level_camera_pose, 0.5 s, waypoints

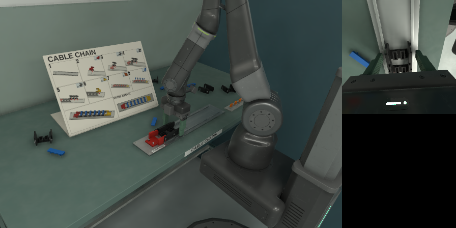R 53 567 839, 0 100 0, 71 0 -70, 76. Base. Camera 593, 4 52 86, 100 -8 0
R513642460500600500571500430076 B500500500

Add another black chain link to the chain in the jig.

R514635461500600500571500429076
